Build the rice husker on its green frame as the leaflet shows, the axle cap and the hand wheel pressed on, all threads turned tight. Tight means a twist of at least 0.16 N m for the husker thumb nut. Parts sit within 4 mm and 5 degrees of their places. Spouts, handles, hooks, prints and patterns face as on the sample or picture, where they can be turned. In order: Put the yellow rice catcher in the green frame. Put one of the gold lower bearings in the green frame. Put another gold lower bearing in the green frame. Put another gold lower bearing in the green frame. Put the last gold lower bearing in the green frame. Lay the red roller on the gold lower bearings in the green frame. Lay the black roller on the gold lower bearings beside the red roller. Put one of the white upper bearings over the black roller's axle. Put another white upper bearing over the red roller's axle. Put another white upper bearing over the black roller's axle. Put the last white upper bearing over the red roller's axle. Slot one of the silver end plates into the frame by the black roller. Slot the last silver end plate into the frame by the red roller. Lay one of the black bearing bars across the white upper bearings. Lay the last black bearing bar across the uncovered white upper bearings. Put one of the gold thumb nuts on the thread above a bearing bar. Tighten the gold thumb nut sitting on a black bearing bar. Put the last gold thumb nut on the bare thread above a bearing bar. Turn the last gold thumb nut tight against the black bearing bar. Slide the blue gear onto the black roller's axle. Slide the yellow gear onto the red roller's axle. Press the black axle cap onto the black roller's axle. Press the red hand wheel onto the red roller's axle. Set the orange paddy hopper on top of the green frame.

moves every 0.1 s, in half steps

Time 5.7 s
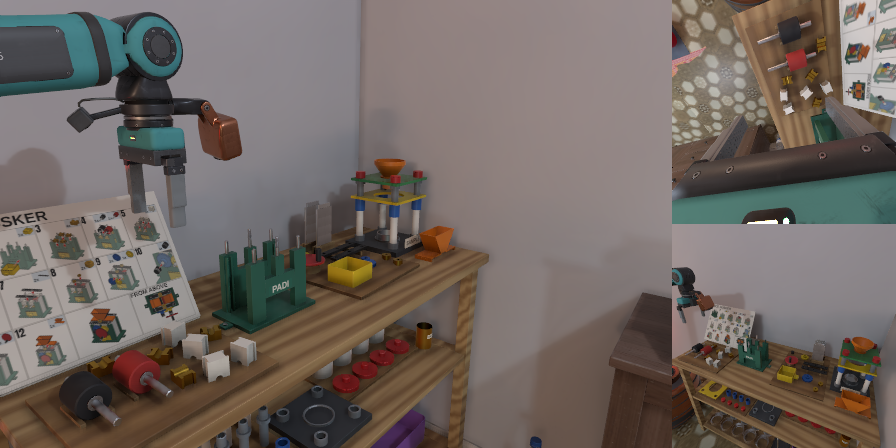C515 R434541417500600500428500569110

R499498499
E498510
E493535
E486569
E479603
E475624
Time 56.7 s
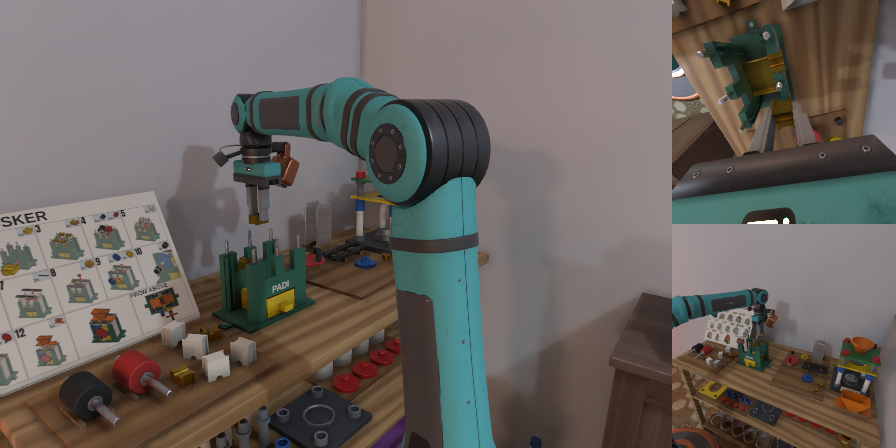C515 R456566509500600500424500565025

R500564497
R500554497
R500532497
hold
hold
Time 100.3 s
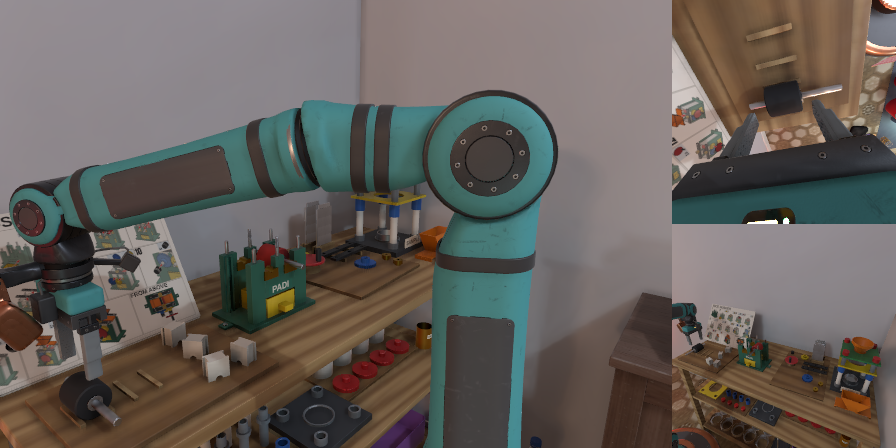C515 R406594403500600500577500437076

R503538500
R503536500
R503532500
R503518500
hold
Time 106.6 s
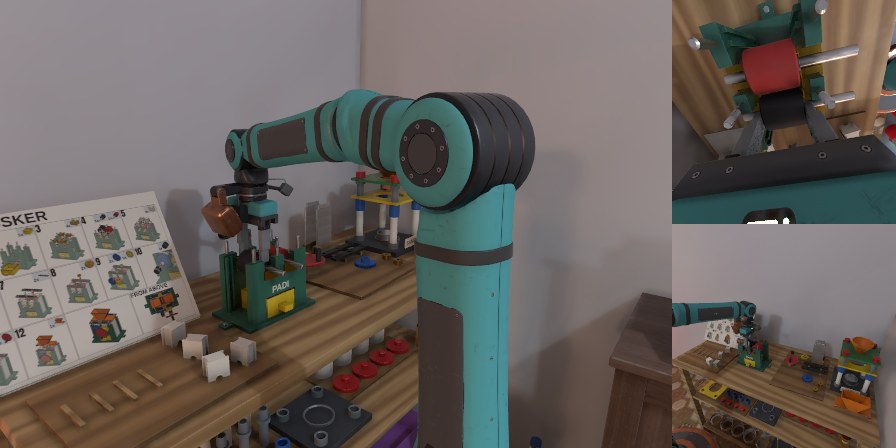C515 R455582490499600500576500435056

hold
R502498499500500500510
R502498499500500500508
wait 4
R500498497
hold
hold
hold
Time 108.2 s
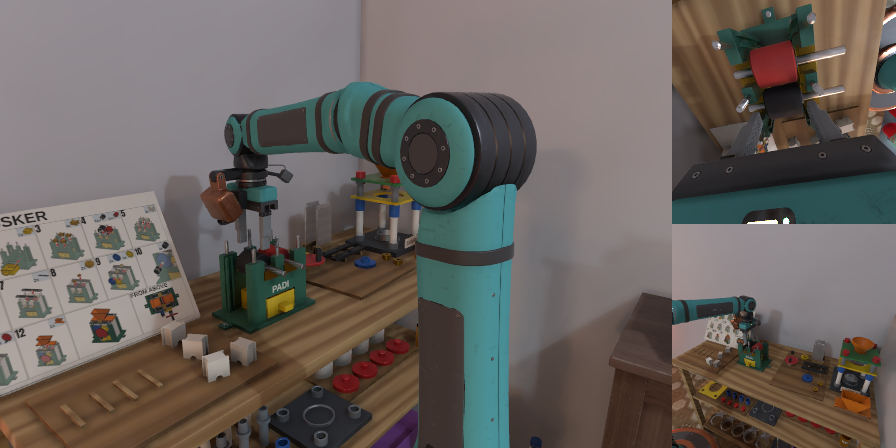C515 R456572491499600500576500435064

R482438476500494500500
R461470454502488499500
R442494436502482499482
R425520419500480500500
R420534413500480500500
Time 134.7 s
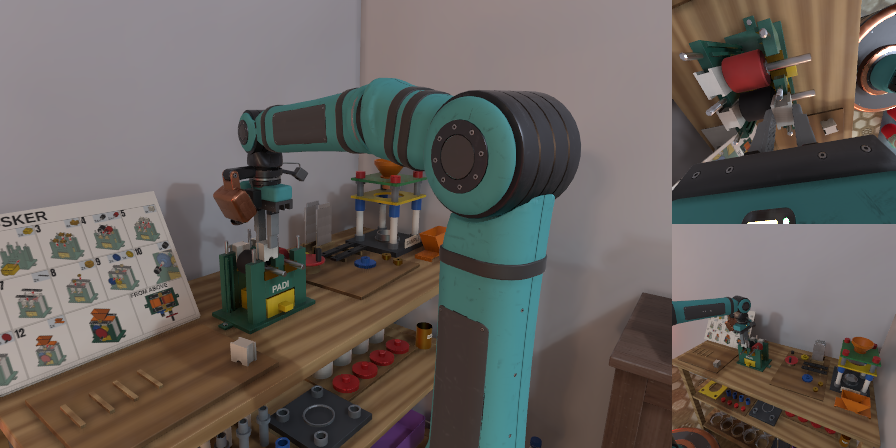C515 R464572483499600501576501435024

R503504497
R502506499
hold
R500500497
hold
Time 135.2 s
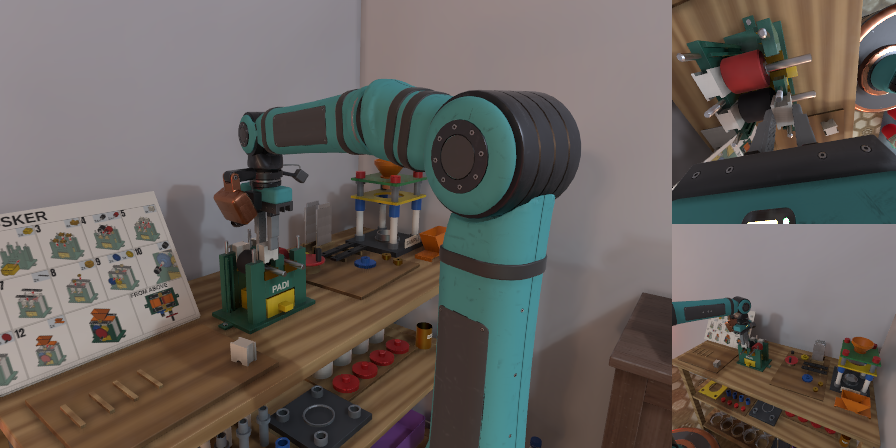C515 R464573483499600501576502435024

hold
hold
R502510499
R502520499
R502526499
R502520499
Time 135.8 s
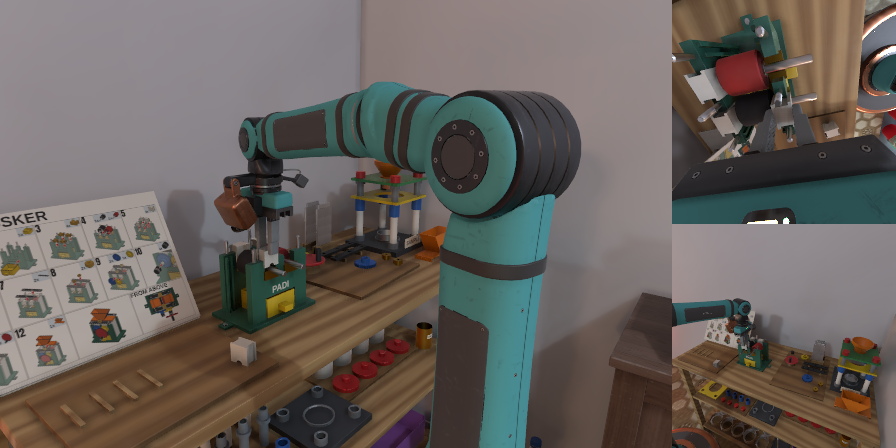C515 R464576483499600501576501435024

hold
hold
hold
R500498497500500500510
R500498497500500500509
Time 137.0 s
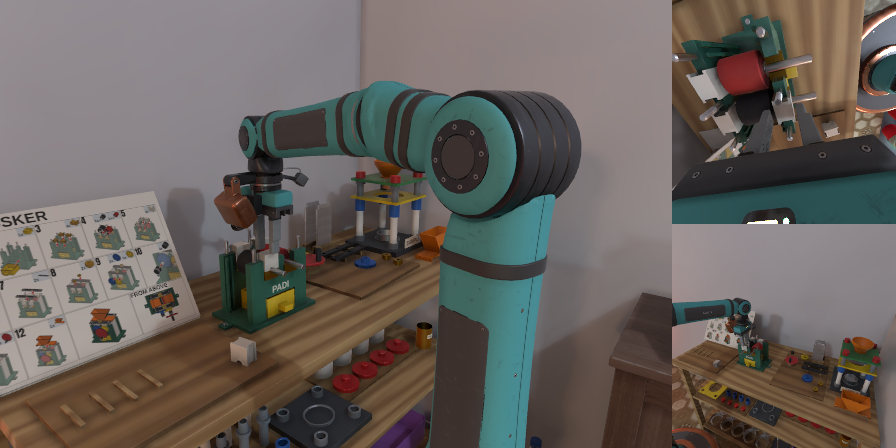C515 R464574483499600501576502435033

R502420496
R501434492500504500500
R498460483500510500500
R498488473500524500500
R496502460500534500512
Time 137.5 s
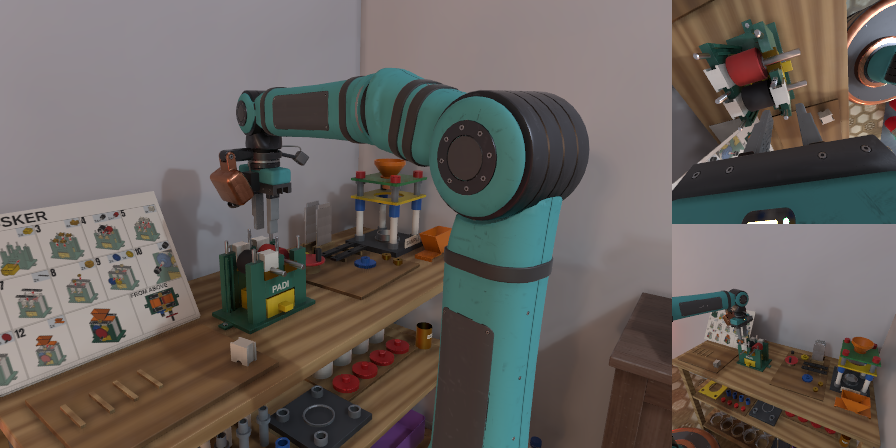C515 R464564480499600501570502428033

R495510452500542500500
R495510446500546500500
R494506444500548500500
R494502442500548500500
R495500441500546500500
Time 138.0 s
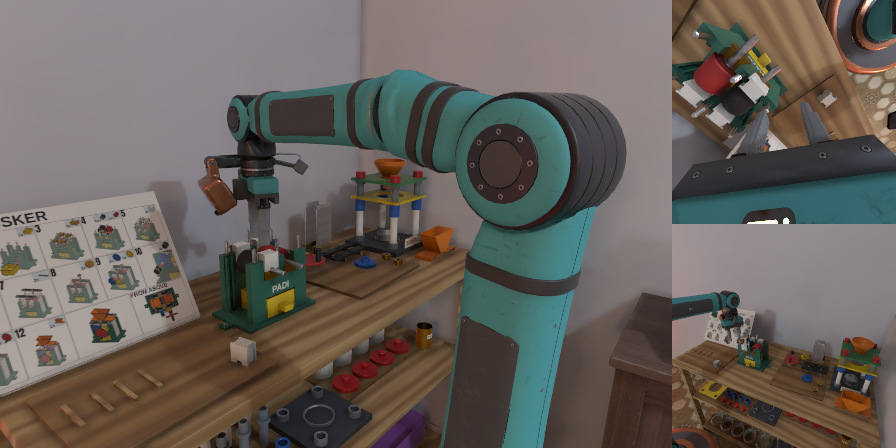C515 R462566468500600501540501408045

R493500441500546500500
R493506441500546500500
R494512441498546499500
R495518443498546501500
R493528442498546502500
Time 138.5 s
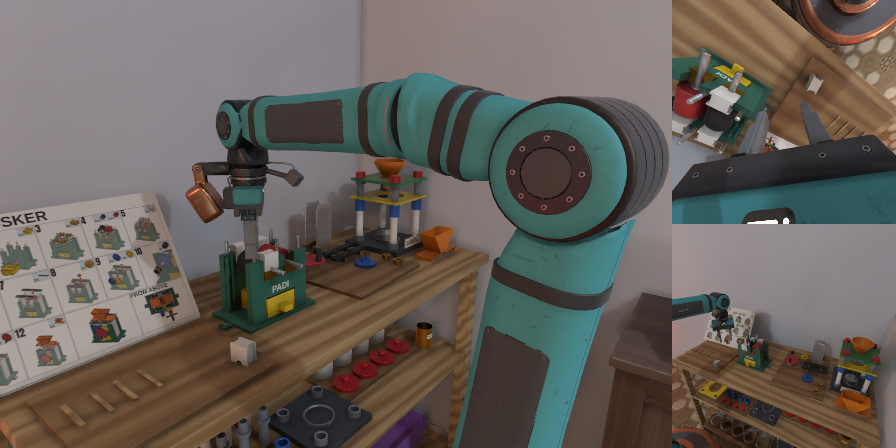C515 R461568456500600501506501400045

R493538445500548502500
R493550444500548500500
R495562448500548500500
R495574450500546500500
R497586454500546502500
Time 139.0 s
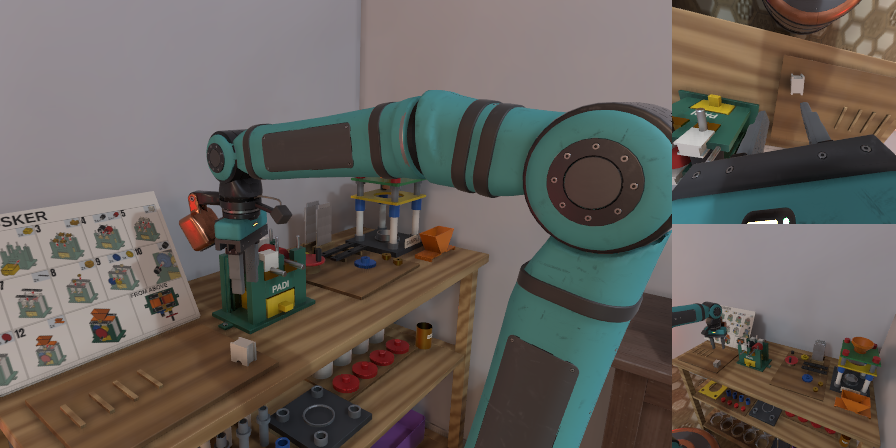C515 R459582444501600501469501405045

R496592457498542501500
R496582465498536501500
R498564475498526501500
R500536487501514502500
hold
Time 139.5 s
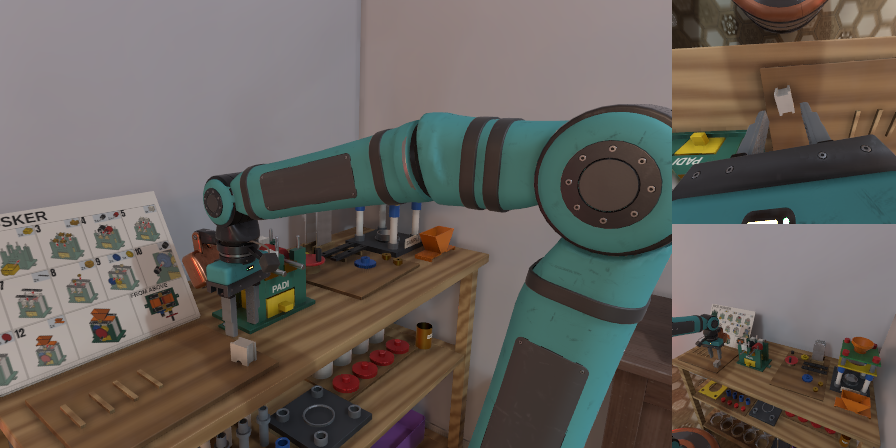C515 R458597439500600500449500414045

hold
hold
R501516497
R501534497
R501546497
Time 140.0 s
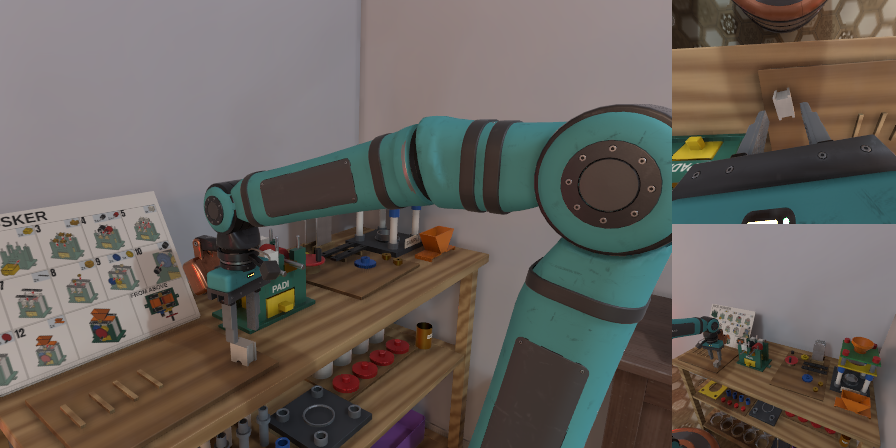C515 R458601438500600500449500414045

R499540498
R501526497
hold
hold
R502498499500500500460
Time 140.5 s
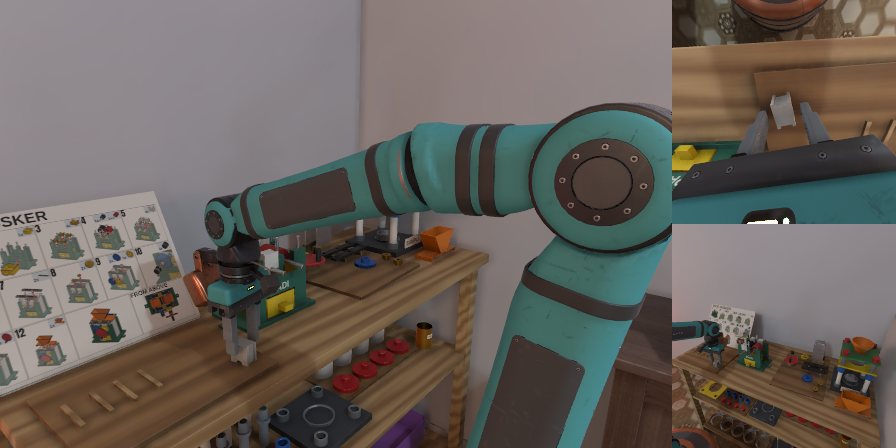C515 R458605438500600500449500414045

R502498499500500500460
R502498499500500500460
R502498499500500500475
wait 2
R500478500
R501458502
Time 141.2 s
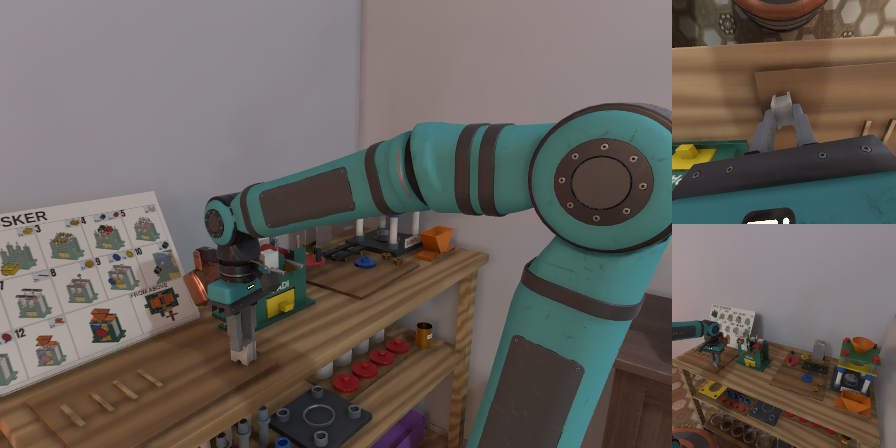C515 R458604438500600500449500414024

R502438508500492500500
R504430519500484500500
R508422534500470500500
R513416550500462500500
R519414559500456500500
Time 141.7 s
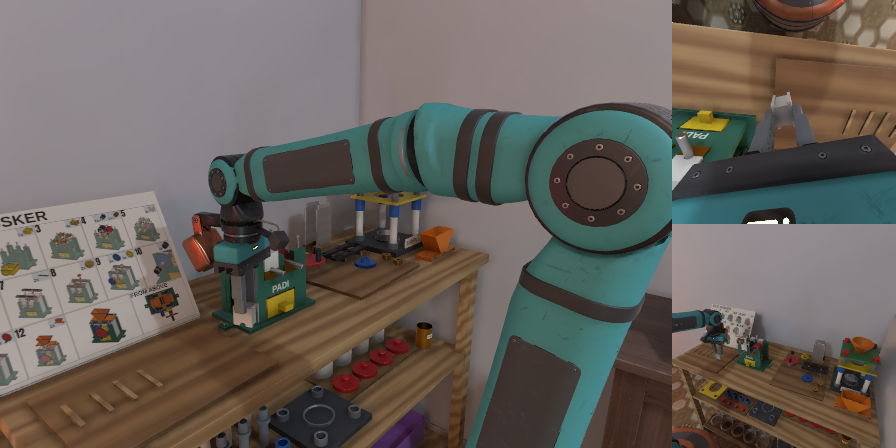C515 R460587445500600500466500406024

R524416566500454500500
R528422567500452500500
R531426569500452500500
R533432567502452500500
R534436569502454498500
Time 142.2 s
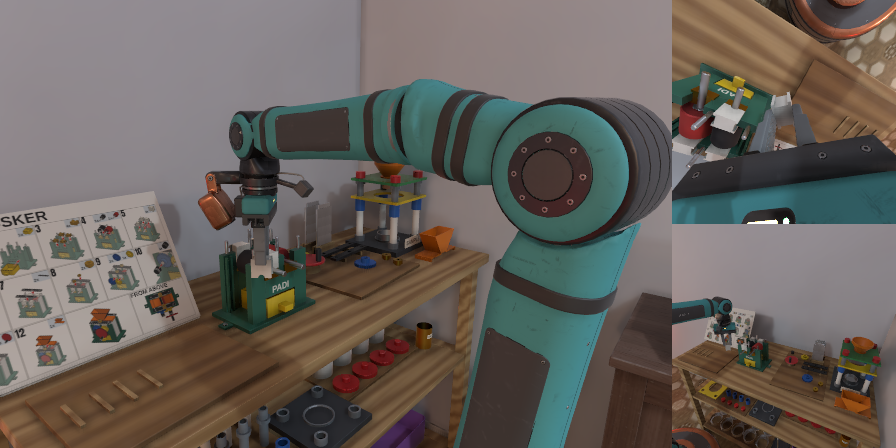C515 R466571460499600500502500400024

R535444570502454498500
R534448570500454498500
R531456569500452500500
R529460569500452500500
R525468567500452500500
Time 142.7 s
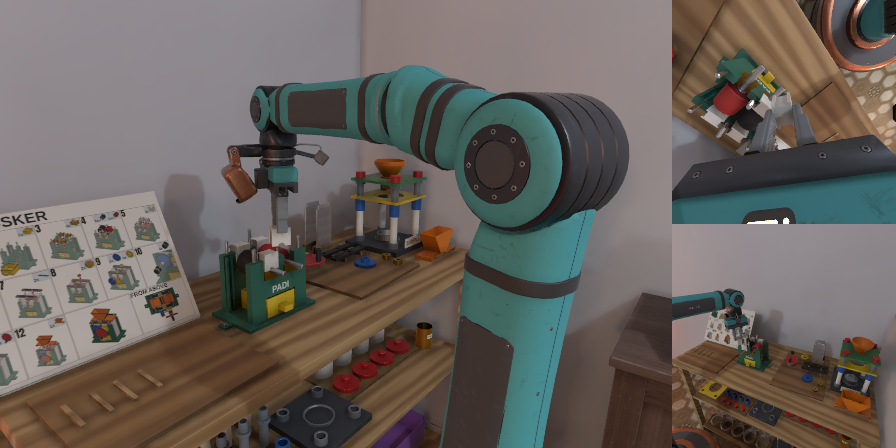C515 R473561476500600500538500407024

R520476567501452498500
R515488564501452498500
R508496561500454500500
R500508555500456500500
R492516547500460500500
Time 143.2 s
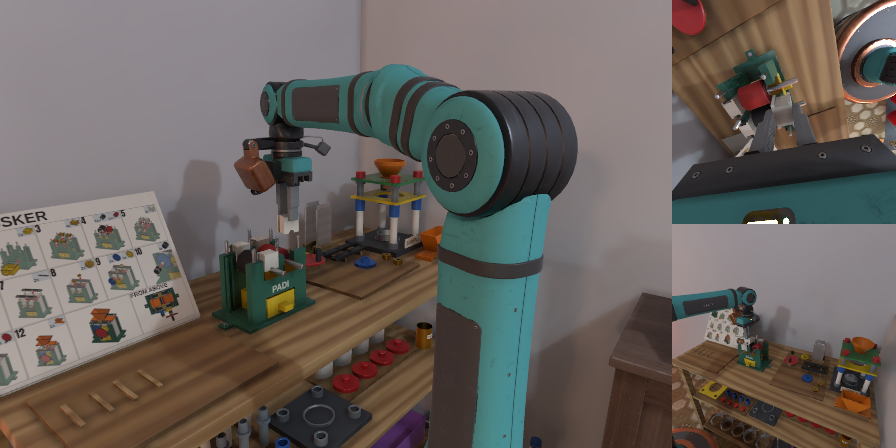C515 R475560490500600499568500427024

R491530532503470500500
R493538518501482501500
R495546507
R498546501500498500500
R499532498
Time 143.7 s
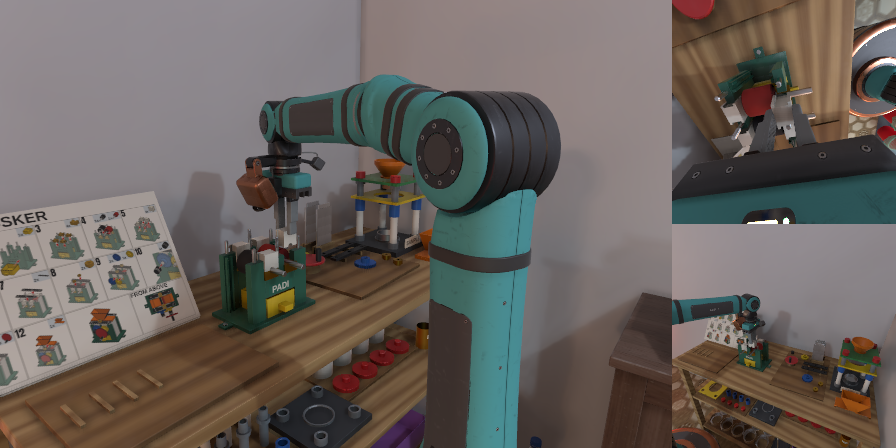C515 R473569494500600500576500435024

hold
R502500496
hold
hold
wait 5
R499504498
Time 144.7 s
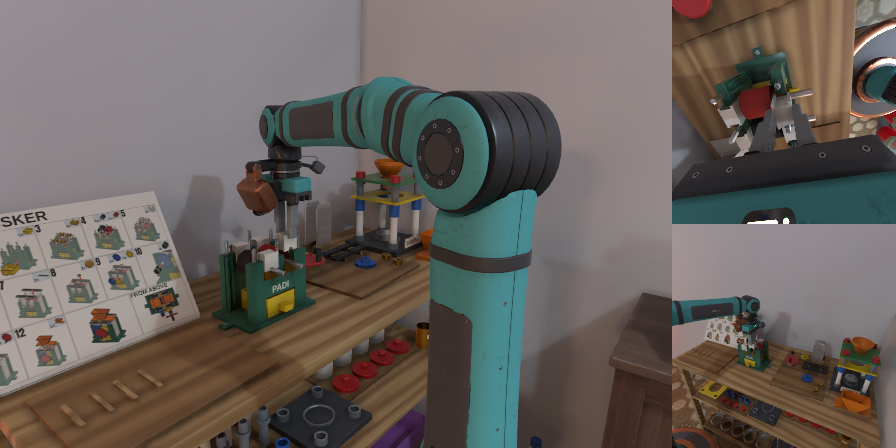C515 R473570494500600500576500435024

R499512498
R499516498
R500512497
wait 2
R502498496
R503494497
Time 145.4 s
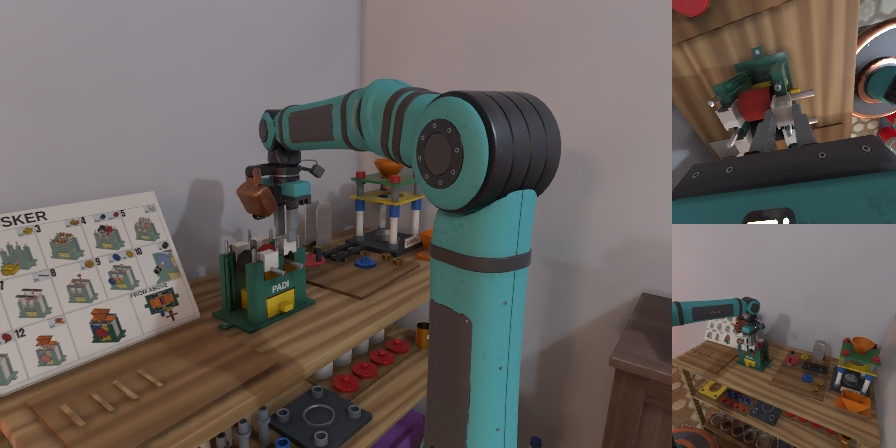C515 R473572494500600500576500435024

hold
R502498499
R500504497
R500506497
R500504497
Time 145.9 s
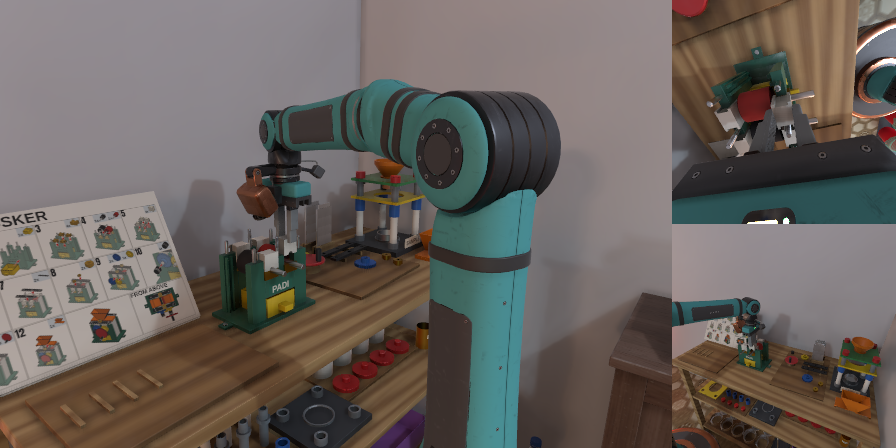C515 R473573494500600500576500435024

hold
hold
hold
R500510497
R500520497
R500526497
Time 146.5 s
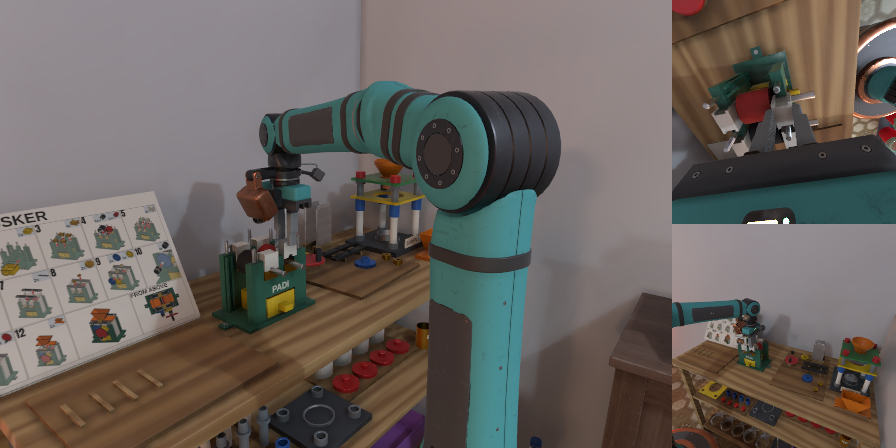C515 R473575494500600500576500435024

R502518499
R502510499
hold
hold
hold
R500498497500500500510
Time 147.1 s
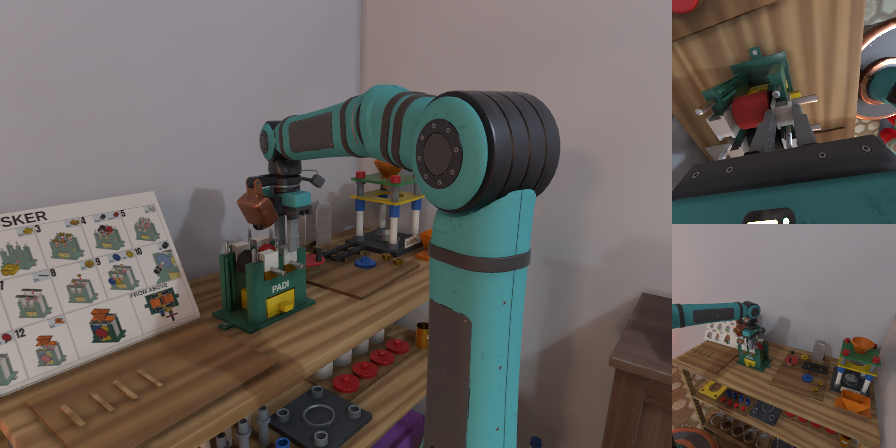C515 R473578494500600500576500435024

R500498497500500500509
hold
hold
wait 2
R502478499
R502456499
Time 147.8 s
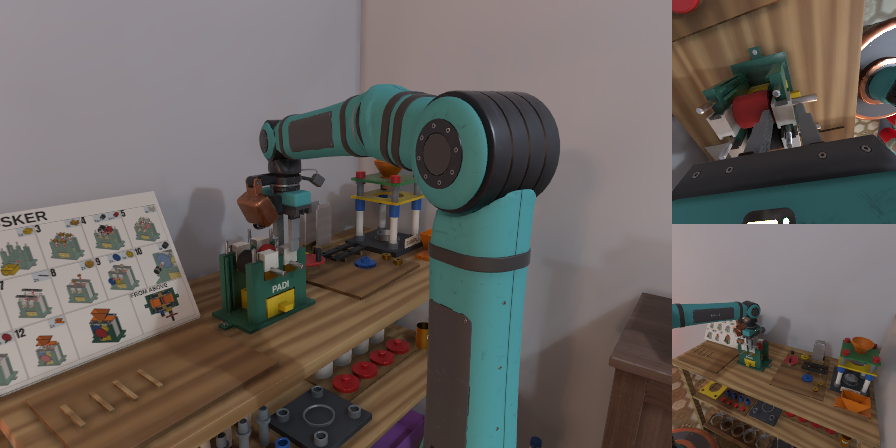C515 R473576494500600500576500435033

R502428499
R501416502
R504424520
R508442543500498500500
R515464579
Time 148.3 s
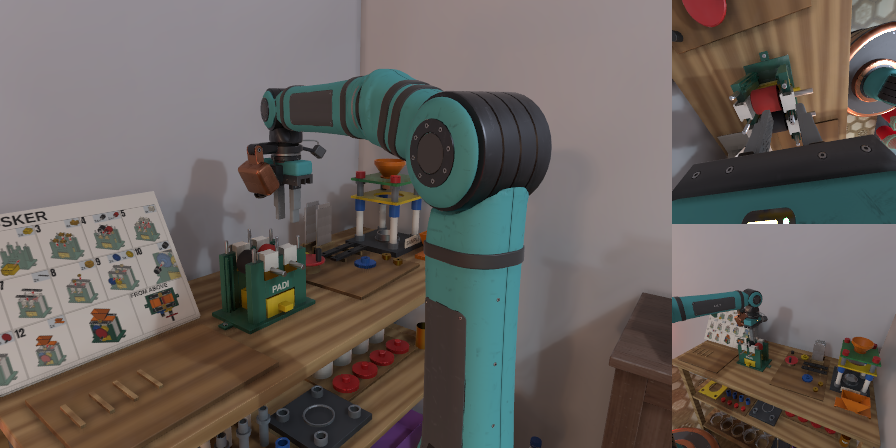C515 R474561498500600500576500435033

R520478606500498500492
R524486624
R525490628
R526492627502498499500
R526494627
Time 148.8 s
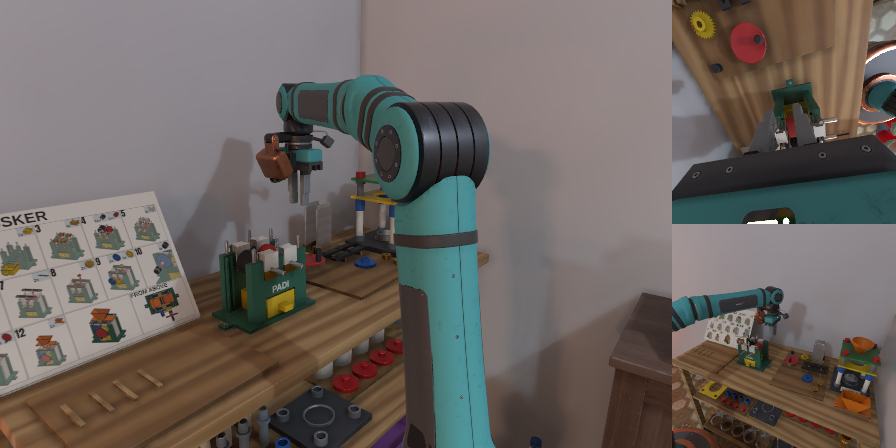C515 R479559526500600500577500436025

R527498629
R524502629
R523506629500498500500
R522508627
R525510627
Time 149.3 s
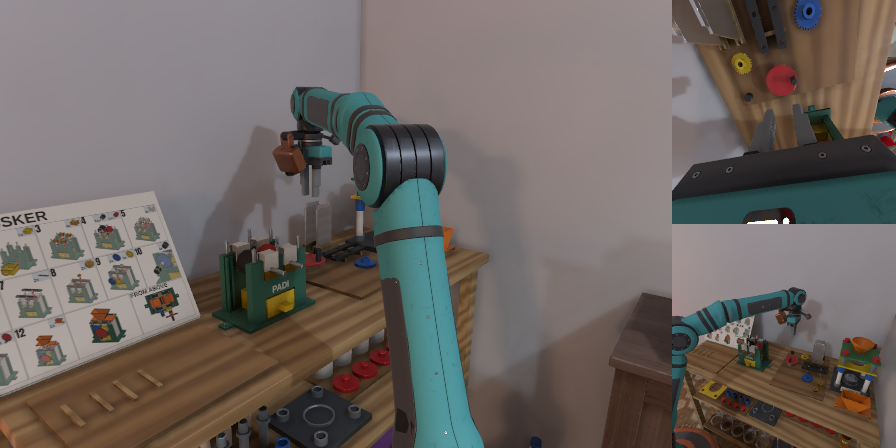C515 R484560555500600499578499437025

R524514628503498500500
R525518626
R524520625
R523522622
R521524616502498499500
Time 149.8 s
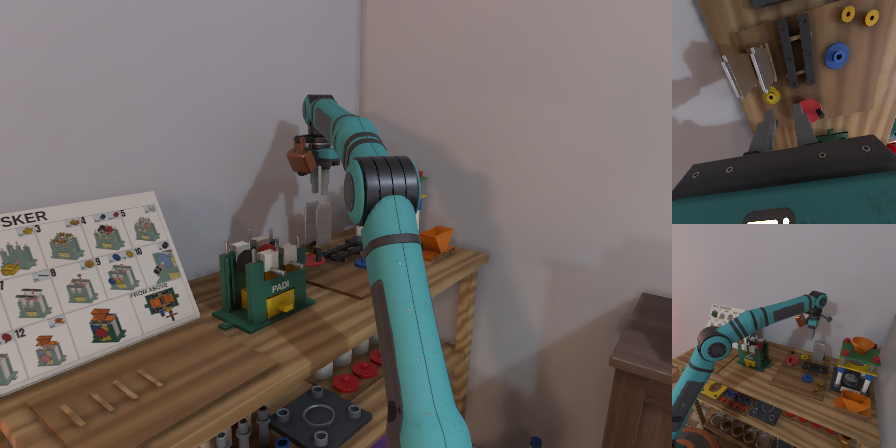C515 R490564584500600500578500438025

R518522593
R514516566
R508506532
hold
hold
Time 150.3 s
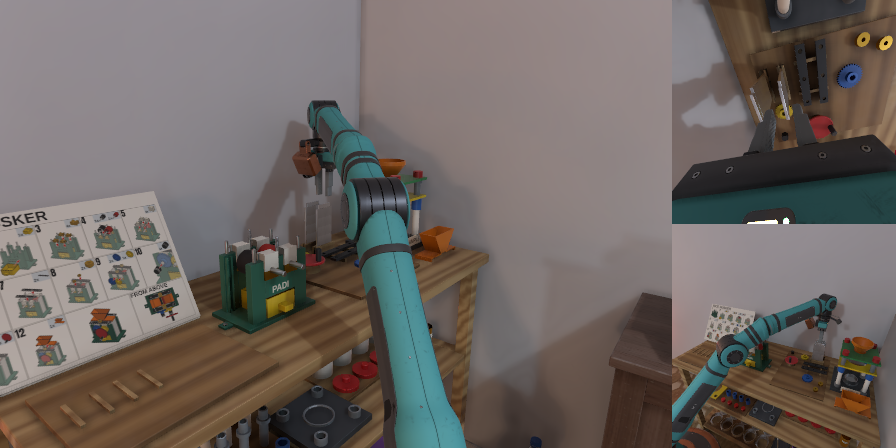C515 R492568596500600500579500438025

hold
hold
R499514498
R498530497
R499542496
R499542496
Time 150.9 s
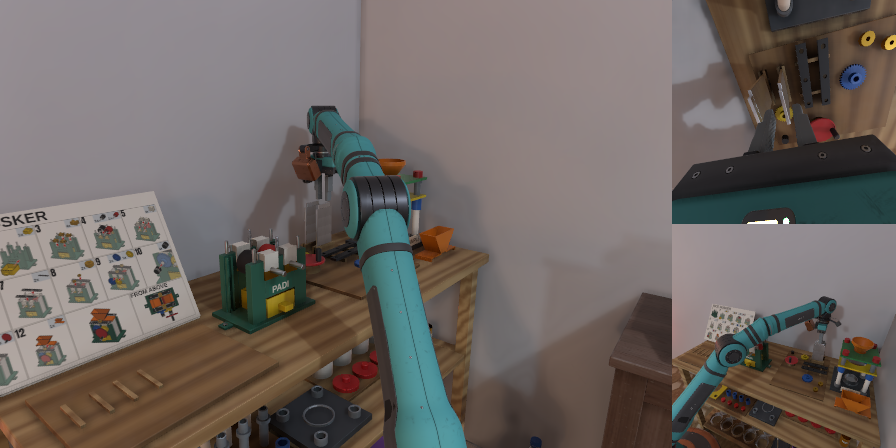C515 R492572596500600500579500438025

R499538496
R500534497
R500522497
hold
hold
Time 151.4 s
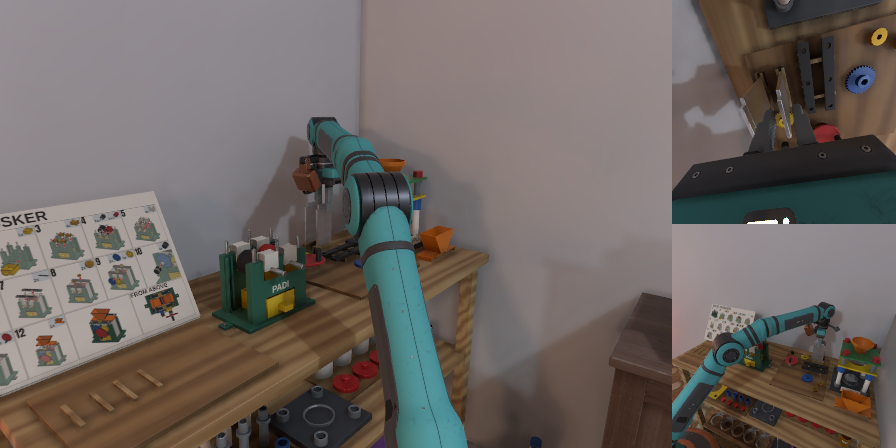C515 R492579595500600500579500438025

R499496496500500500475
hold
hold
hold
hold
hold
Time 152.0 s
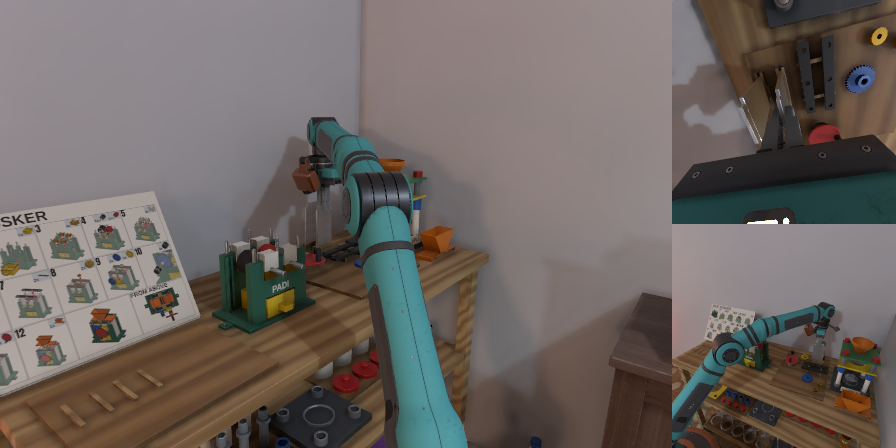C515 R492579595500600500579500438005

R500478497
R500458497
R501436494
R499424488500502500500
R494414469500514500500
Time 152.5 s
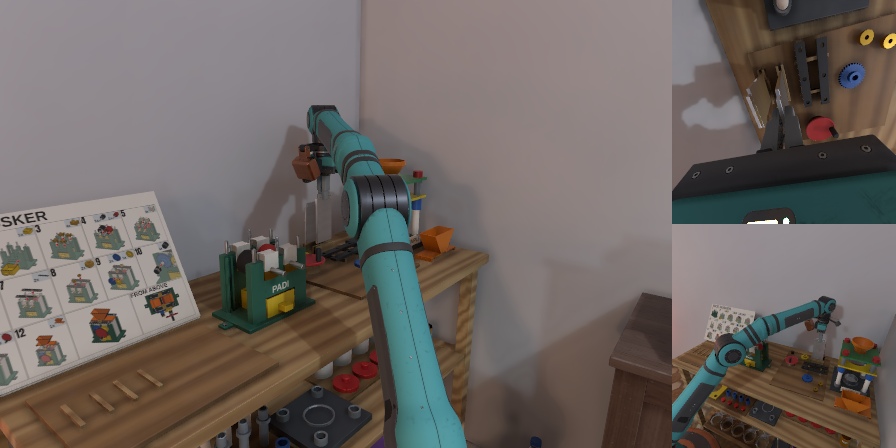C515 R492569595500600500578500438005

R488406449500528500500
R482402424500540500500
R479404411500544500500
R477412403500546500500
R475420399502546501500
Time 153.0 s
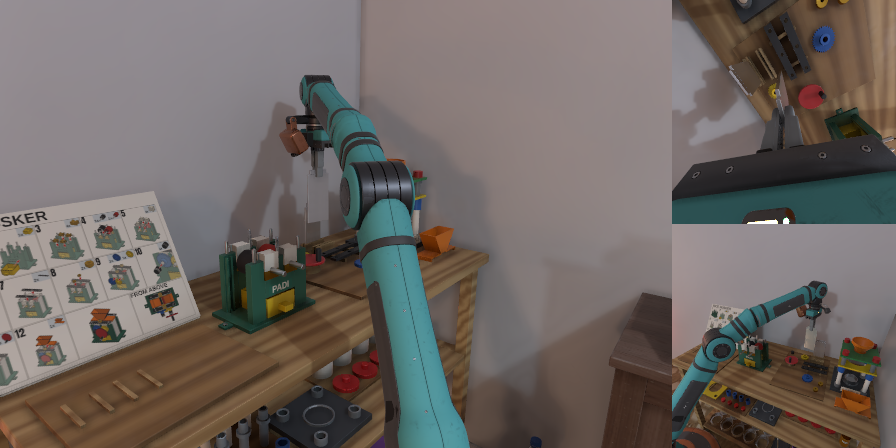C515 R487549578500600500556500417005

R472426391502546501500
R470434388500546500500
R468440384500546500500
R464448382500544500500
R462454379500544500500
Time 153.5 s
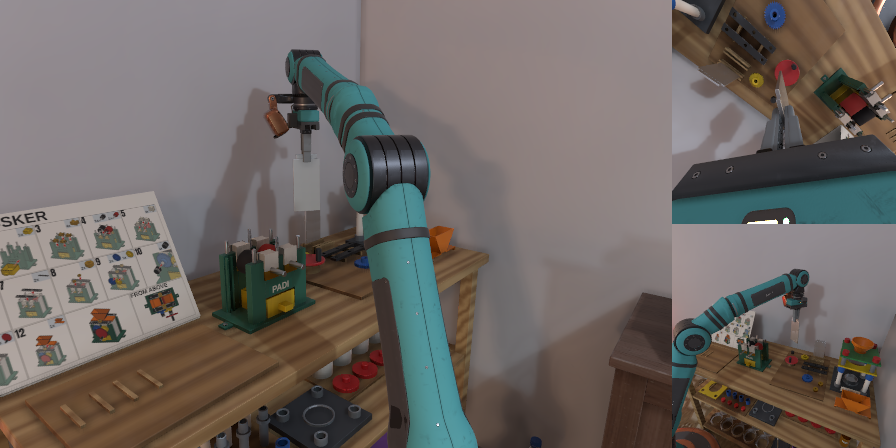C515 R480537553500600500523500403005

R462460375500546500500
R460466376500546500500
R458472376500546502500
R455476375500546502500
R450482375500546500500
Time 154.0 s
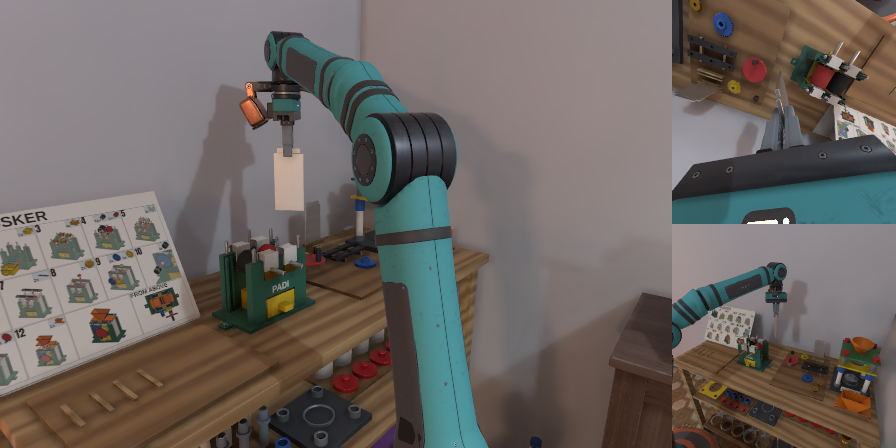C515 R471531526500600500488500401005

R449486374500546500500
R445490373500546500500
R444492375500546502500
R441496378500546500500
R439500382500544500500
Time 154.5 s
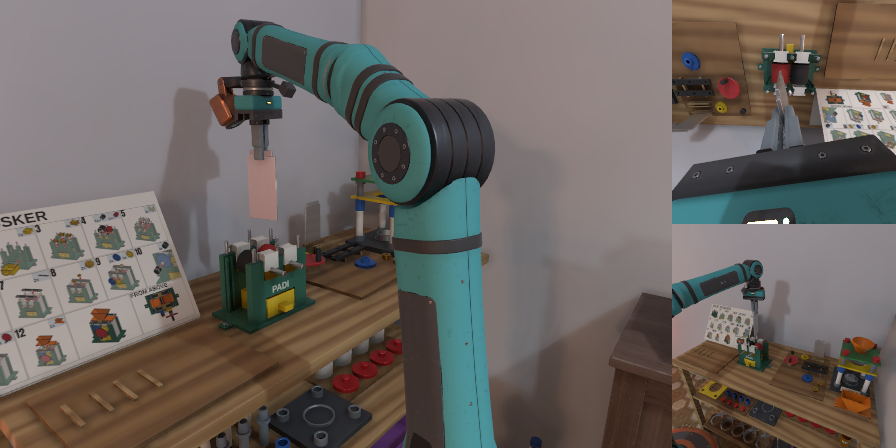C515 R458530499500600500454500411005

R439504390498544501500
R448510408499536503500
R461520433498528501500
R479540461500516500500
R489558483
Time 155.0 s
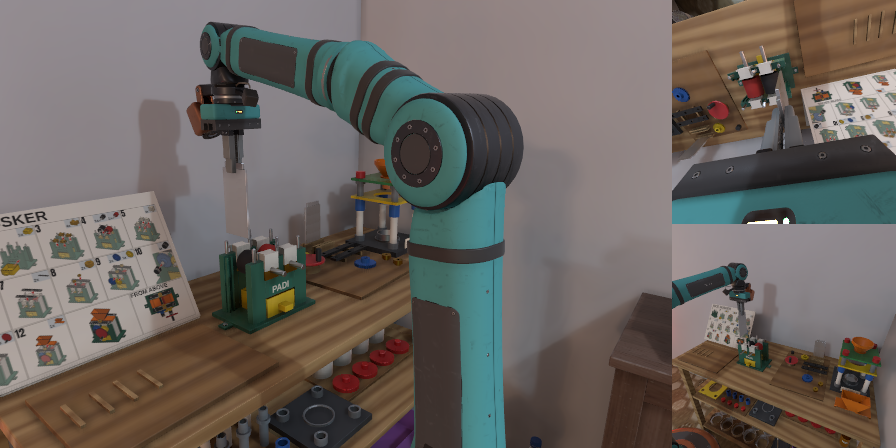C515 R449535483500600500435500424005

R499562496
R502552499
R502530499
R502512499
hold
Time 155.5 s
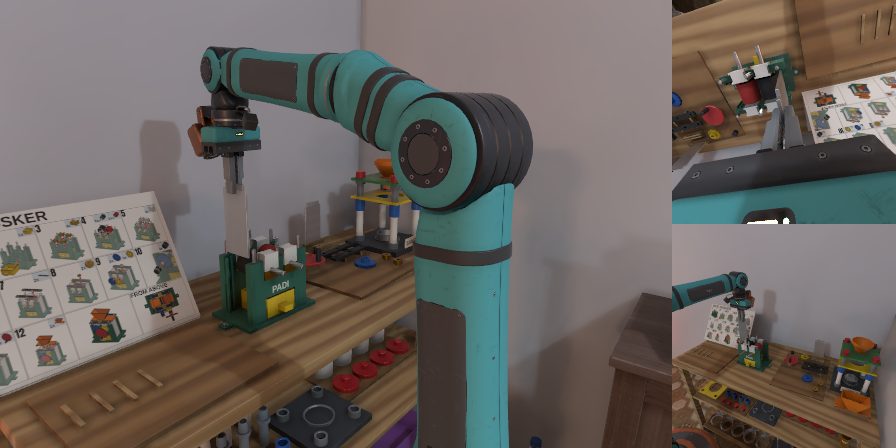C515 R449544483500600500435500424005

hold
R502504499
R502510499
R502514499
R502514499
R502510499
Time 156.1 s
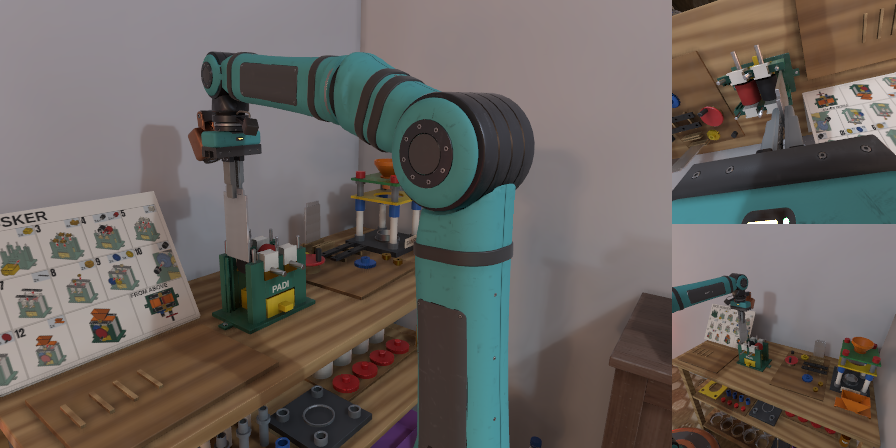C515 R449547483500600500435500424005

R502508499
hold
hold
hold
R500512497
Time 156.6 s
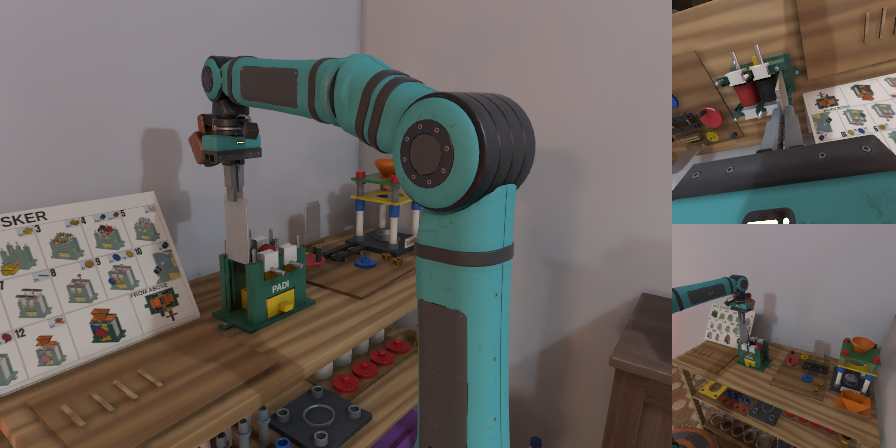C515 R449548483500600500435500424005

R500530497
R500546497
R502550499
R502552499
R502554499
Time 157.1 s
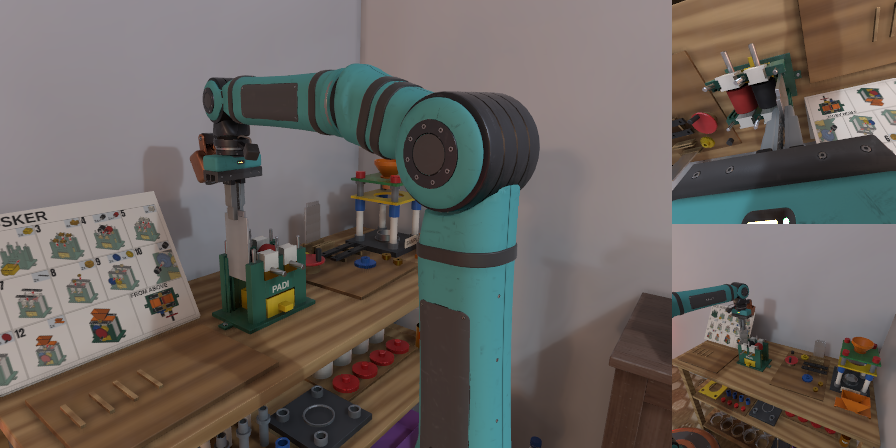C515 R449559483500600500435500424005

R500554497
R502554496
R500554497
R502554499
R502554499
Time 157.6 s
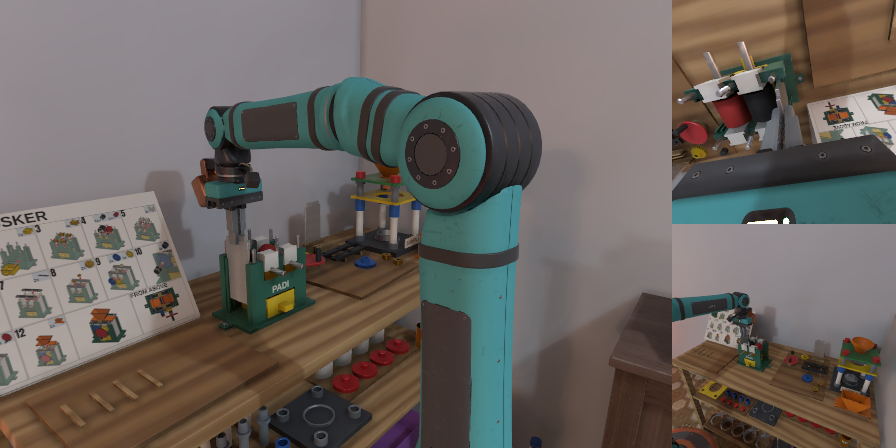C515 R449572483500600500435500424005

R502550499
R503540497
R502526499
hold
hold
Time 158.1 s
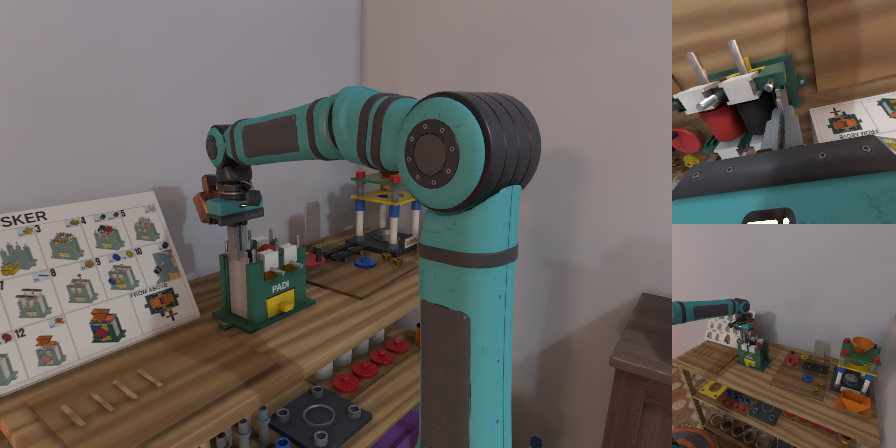C515 R449579483500600500435500424005

hold
R500498497501498502510
R500498497500498500508
R500498497500500500500
hold
hold
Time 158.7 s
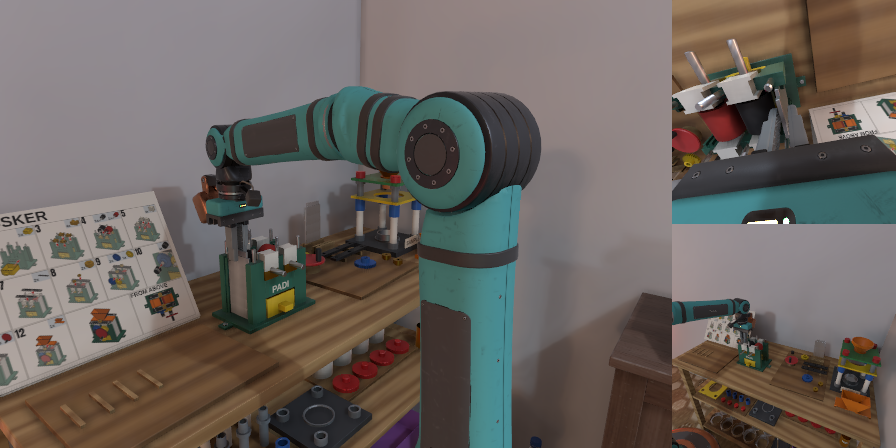C515 R449579483500600500435500424013

R502498499
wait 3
R502476499
R502454499
R504432505
R507428515500506500500
